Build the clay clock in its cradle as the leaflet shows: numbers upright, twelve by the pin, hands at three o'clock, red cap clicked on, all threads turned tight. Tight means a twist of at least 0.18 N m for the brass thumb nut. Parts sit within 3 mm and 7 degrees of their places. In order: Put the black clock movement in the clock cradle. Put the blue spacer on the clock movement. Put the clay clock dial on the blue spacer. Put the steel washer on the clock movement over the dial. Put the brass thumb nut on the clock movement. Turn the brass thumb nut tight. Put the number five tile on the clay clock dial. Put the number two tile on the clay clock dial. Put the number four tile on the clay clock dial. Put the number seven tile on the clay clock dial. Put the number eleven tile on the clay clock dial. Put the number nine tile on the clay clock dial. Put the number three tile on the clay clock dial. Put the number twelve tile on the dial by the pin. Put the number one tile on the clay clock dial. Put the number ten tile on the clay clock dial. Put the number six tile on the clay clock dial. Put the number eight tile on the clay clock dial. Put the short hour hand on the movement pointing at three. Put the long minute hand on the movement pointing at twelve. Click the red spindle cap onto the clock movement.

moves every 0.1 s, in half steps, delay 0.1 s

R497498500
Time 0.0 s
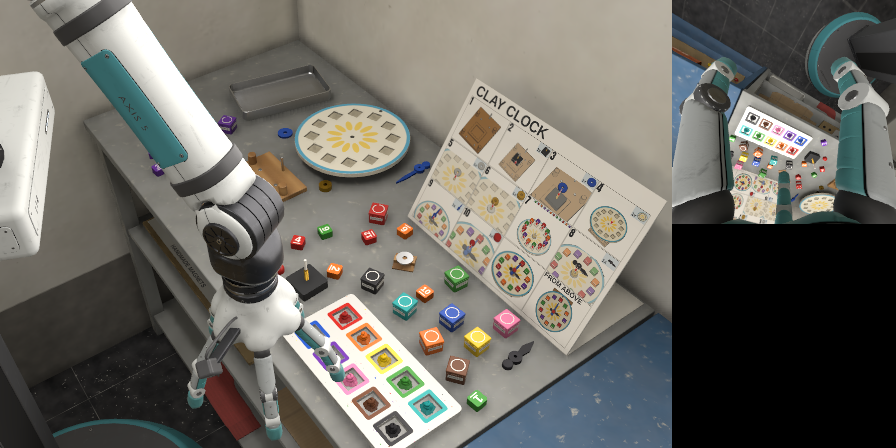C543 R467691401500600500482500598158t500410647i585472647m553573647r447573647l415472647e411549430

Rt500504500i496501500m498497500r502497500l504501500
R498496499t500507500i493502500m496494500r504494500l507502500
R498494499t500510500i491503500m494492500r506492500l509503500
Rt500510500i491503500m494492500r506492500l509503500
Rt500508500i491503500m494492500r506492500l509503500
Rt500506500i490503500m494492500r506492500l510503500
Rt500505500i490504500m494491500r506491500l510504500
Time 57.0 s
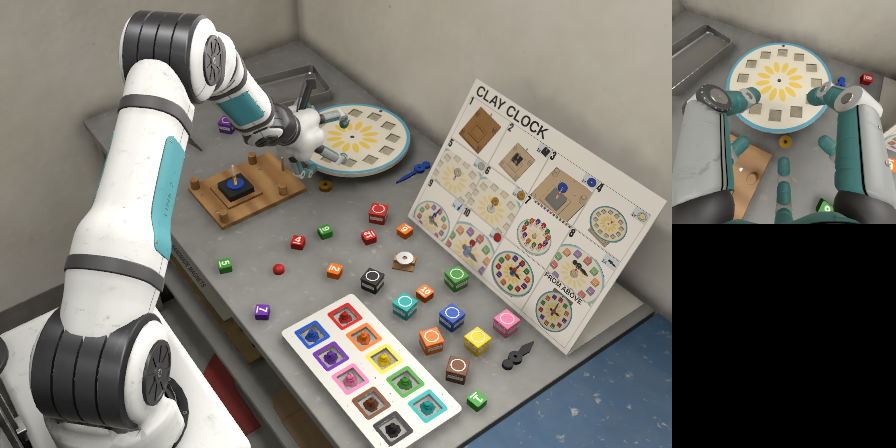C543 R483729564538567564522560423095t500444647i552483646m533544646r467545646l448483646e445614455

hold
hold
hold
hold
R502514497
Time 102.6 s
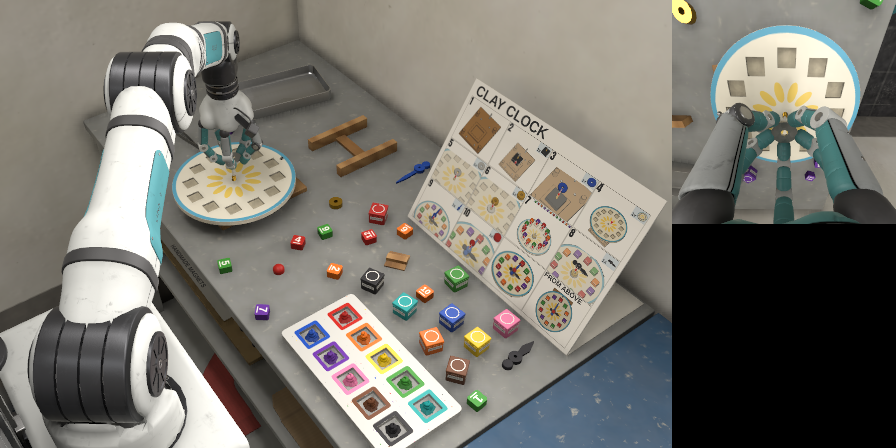C543 R439733560500600499406500533028t500478645i520494646m513518646r487518646l481494646e434633464

hold
hold
Rr504493496
R498496496
hold
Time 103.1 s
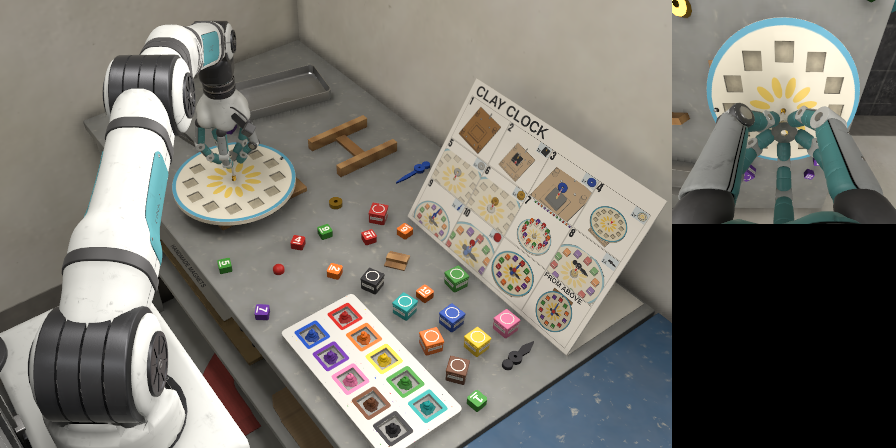C543 R438733560500600500406500533028t500478645i520494646m513518646r487518645l481494646e434634465

Rr504494497
hold
hold
Ri492503496
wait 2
Ri492504496
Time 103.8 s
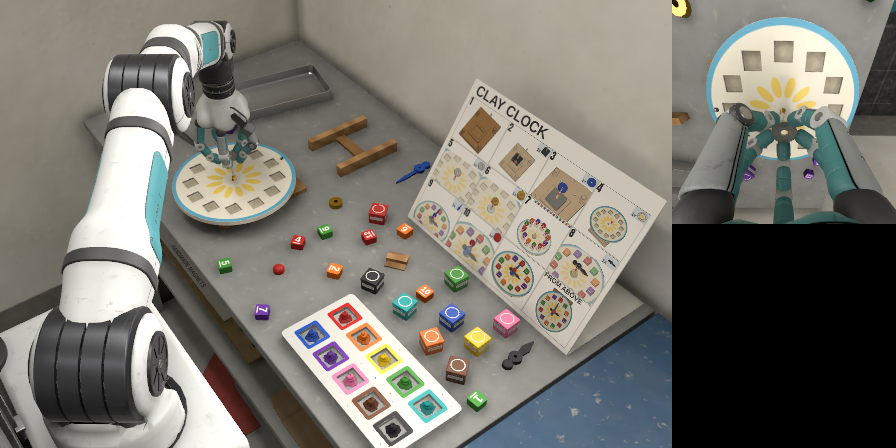C543 R438733560500600500406500533028t500478645i520494646m513518646r487518645l481494646e433634465

hold
R500504497
R500518497
R500528497
R500526497m496494496
R500522497
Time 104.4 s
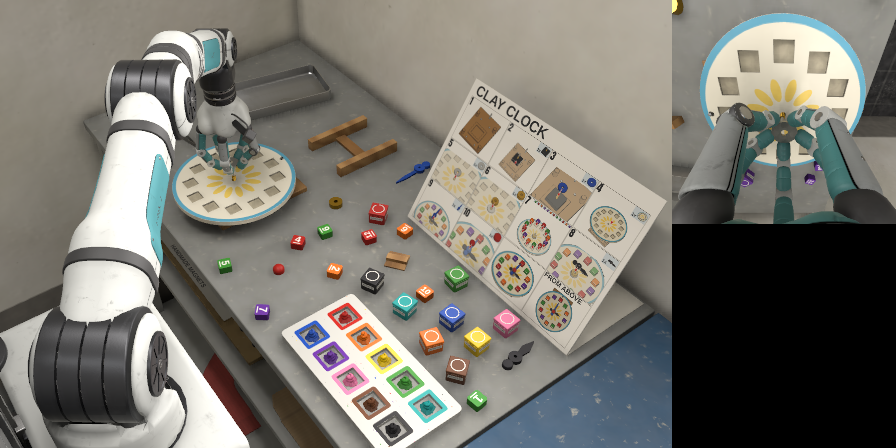C543 R438738560500600500406500533028t500478645i520494646m513518646r487518645l481494646e433636465

R501520496
R501518496m496494497
R500516497
R500514497
R500512497
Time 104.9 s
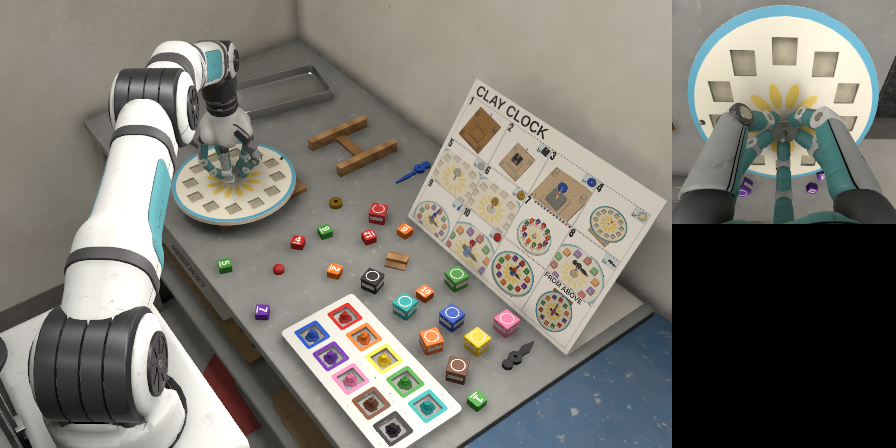C543 R438743560500600500406500533028t500478645i520494646m513517645r487517645l481494646e434640466

R500506497
R498504496
R498502496
R498502496l507504497
hold
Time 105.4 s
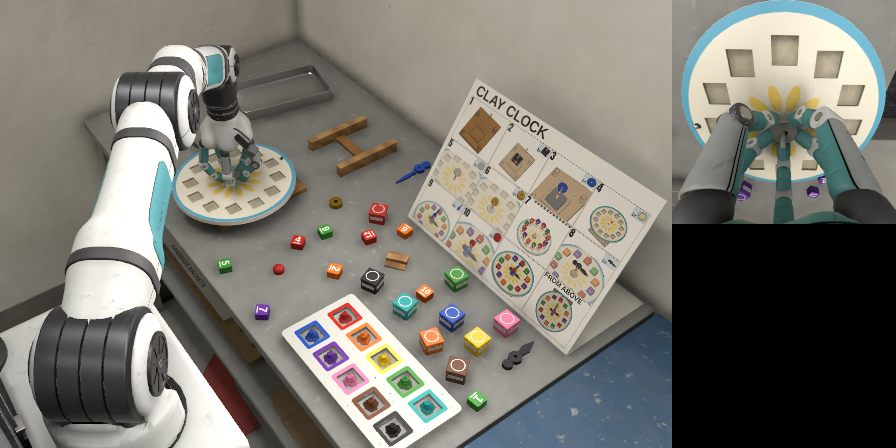C543 R438745560500600500406500533028t500478645i519494646m513517645r487517645l481494646e434641466

Rm497494497l508504496
Rl507504496
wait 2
Rt500501499i496502498m498497499r502496498l504502498
R500496497t500501500i499500500m500499500r500499500l501500500
Rt500499500i501500500m500501500r500501500l499500500
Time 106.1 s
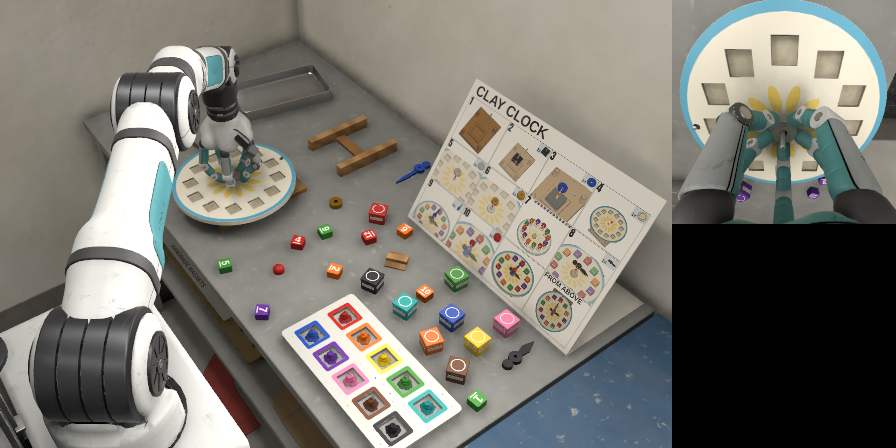C543 R438746560500600500406500533028t500477645i519493646m513517645r486517645l480494646e434642467

Rm501501500r500501500
Rt500499500i501500500l499500500
Rt500499500i501500500m501501500r499501500l499500500
Rt500496500i505499500m503503500r497504500l495499500
Rt500494500i509498499m504505500r496506500l491497499
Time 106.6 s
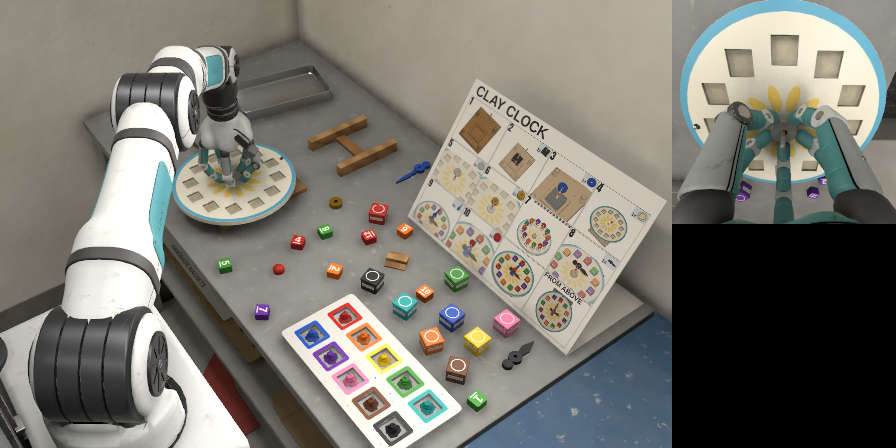C543 R438746560500600500406500533032t500476646i521493647m514519646r485519646l478493647e434642467

Rt500495501i507498500m503505501l492497500
Rt500497501r499503501l496498500
Rm501502501
R500496497
R501478496l501500500
R504458495
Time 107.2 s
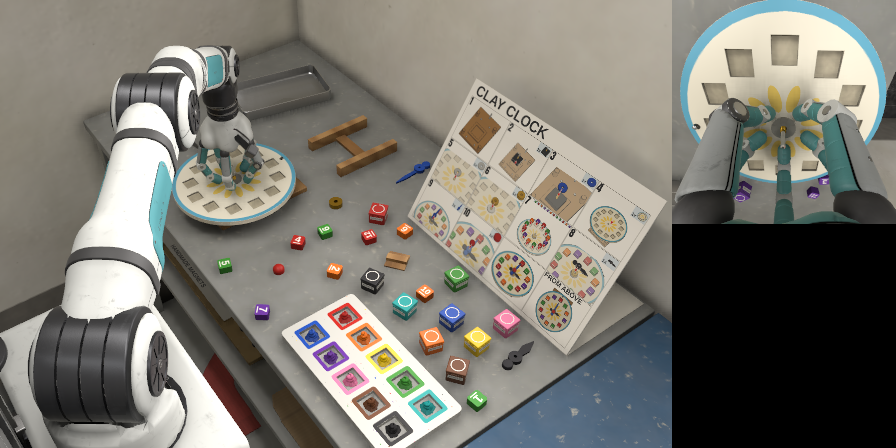C543 R438745560500600500406500533044t500470647i529491646m518524647r482525647l471490646e434642467

R527446491
R561450485
R595464481500498500500
R614484476500496500500
R621496473500496500500
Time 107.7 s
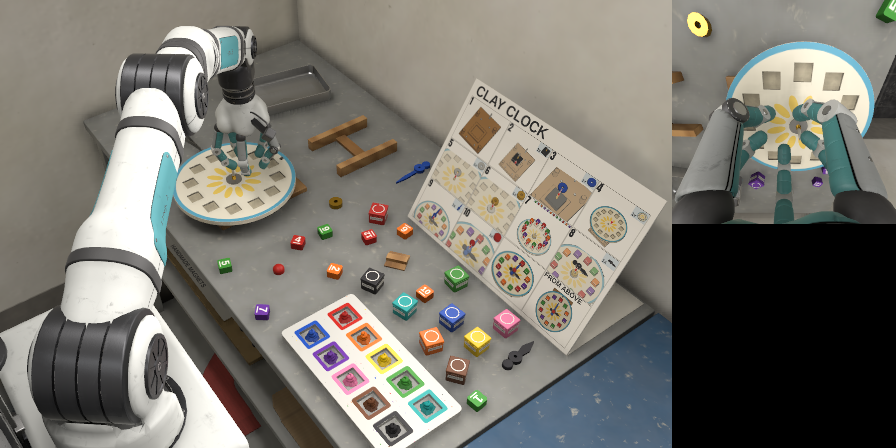C543 R450735558500600500406500533045t500470647i529491646m518524647r482525647l471490646e439633464

R622498475
R614498476501496498500
R604502478
R578516483500498500500
R554536487
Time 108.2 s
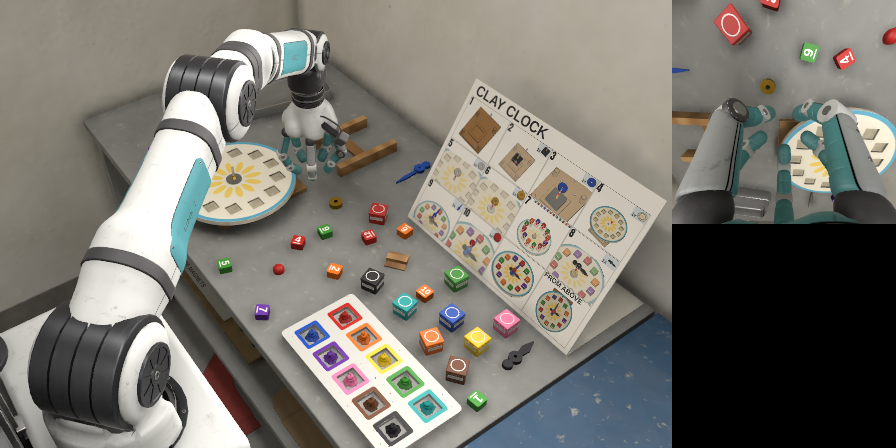C543 R482735552500600500404500530045t500470647i529491646m518524647r482525647l471490646e454634461

R527544491
R509540495
R501522496
R500506497
hold
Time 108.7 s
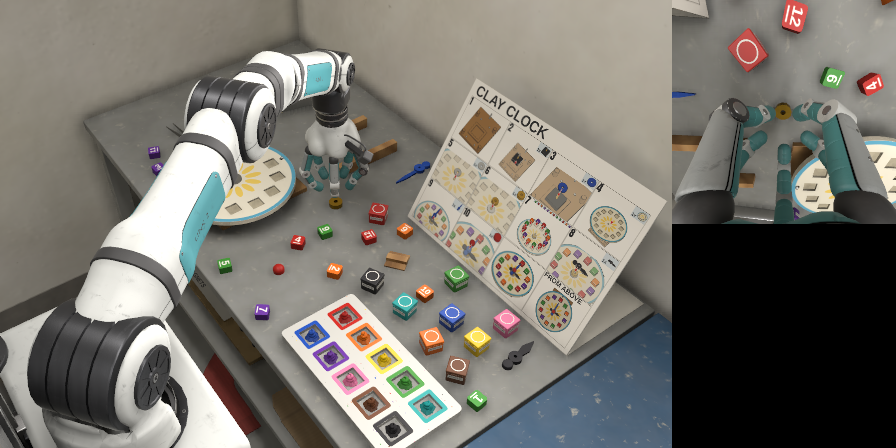C543 R489745551499600500404500529045t500470647i529491646m518524647r482525647l471490646e458642462

hold
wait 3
R500514497t500503500i498501500m498498500r501498500l501501500
R500530497500498500500t500501500i499500500m499499500l500501500
R500540497t500505498i494502497m496494497r504494497l505502498
R501538498501500498500t500501500i499500500m499499500r501499500l500500501
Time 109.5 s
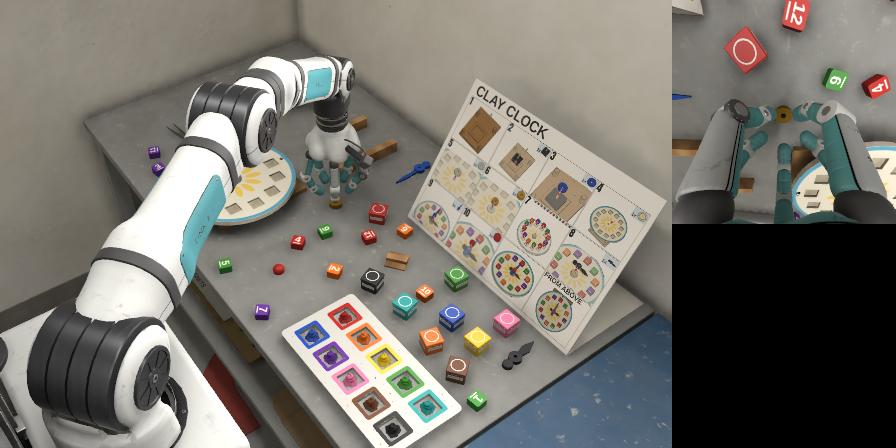C543 R489748551500600500404500529042t500472647i528491646m517523647r483524647l472491646e458645462

R500536497t500499500m501500500l500500501
R498526496t500503499i496501499m498497499r502497499l504501499
R498512496t500501500i500500501m500500501r500500501l501500500
R500504497t500503501i498501501m498498501r502497501l503501501
R500500497t500502501i498501501m498498501l503501501
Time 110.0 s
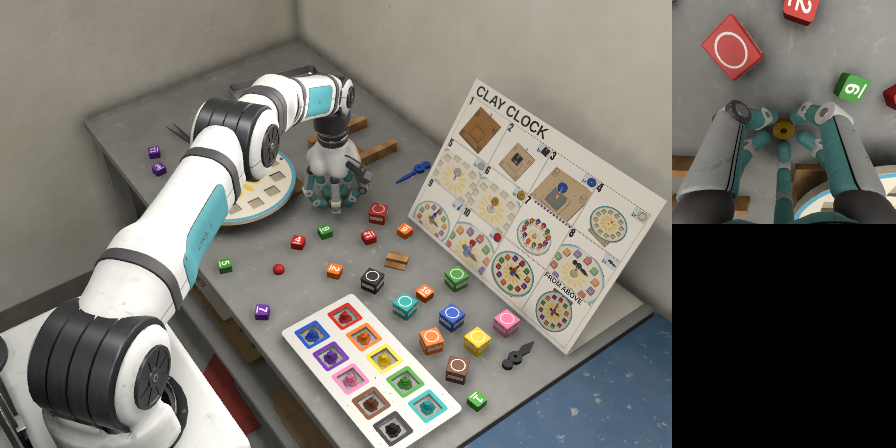C543 R489757551500600500404500529034t500475645i524492646m515520646r485520646l475492646e458651463

R500500497t500504500i496501500m497496500r503496500l504501500
Rt500505500i495502500m497496500r503495500l505502500
Rt500505500i495501500m497496500r503495500l505502500
Rt500505500i495502500m497496500r503495500l505502500
Rt500499500i499500500m500499500r501499500l506502500
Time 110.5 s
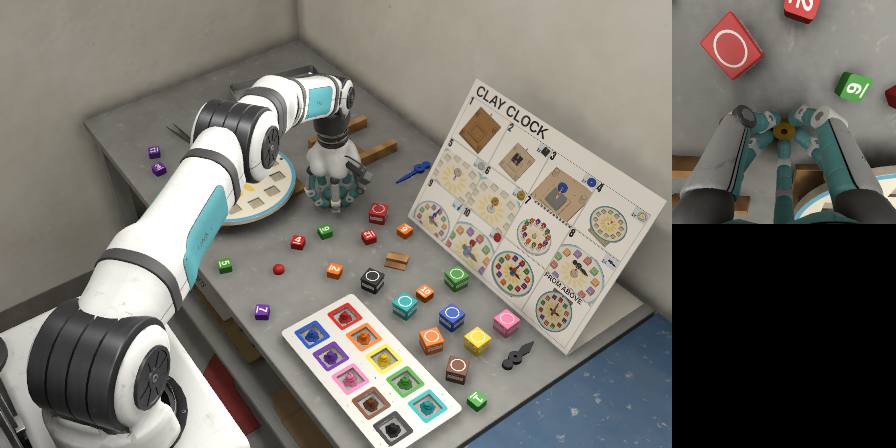C543 R489757551500600500404500529025t500480647i521493647m512517647r488517647l480494647e458652463

Rt500503499i495501498m497496498r503496498l504501498
Rt500508496i489504494m493490494r507490494l510503494
Rt500513494i482506490m489485490r511485490l516505490
Rt500513493i481506489m488484489r512484489l518505490
R501496496
R501478496l517504490
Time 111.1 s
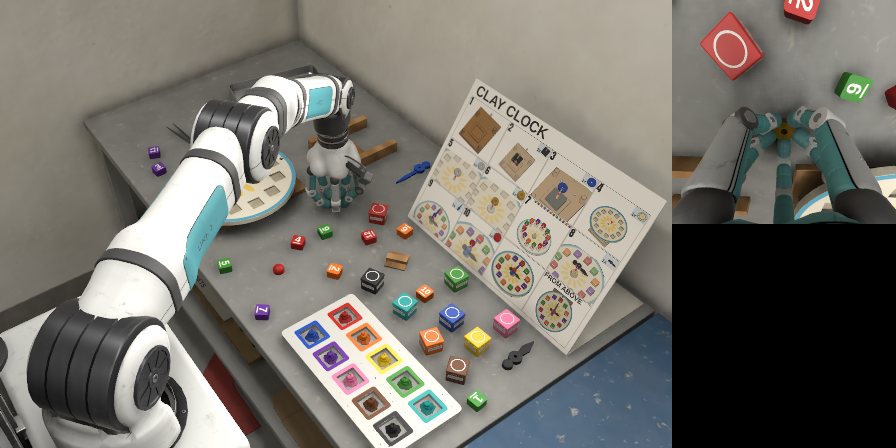C543 R489757551500600500404500529021t500482646i519494647m511515647r489515647l483495646e458652463

R500452497
R494420498500496500500
R487400500500490500500
R461402504500466500500
R430418508500440500500
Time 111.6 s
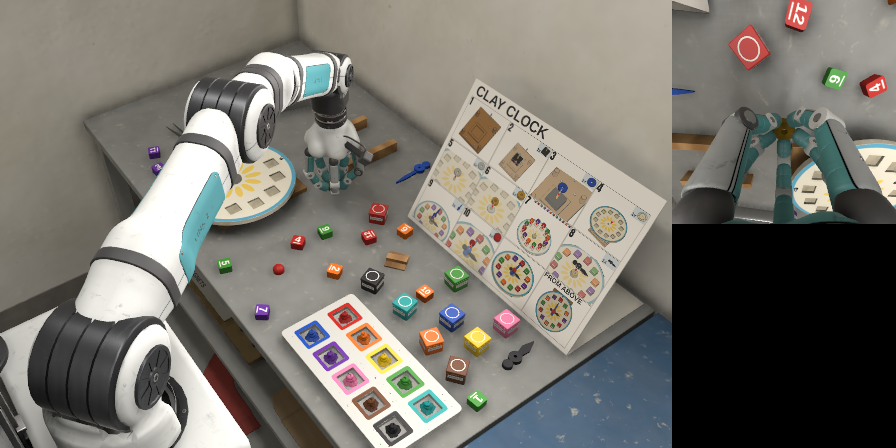C543 R489742551500600500403500526021t500482646i519494647m511515647r489515647l483495646e457640462

R406450512498422499500
R399478514498414499500
R396496515499410502500
R398496516500410503500
R404496515500416500500
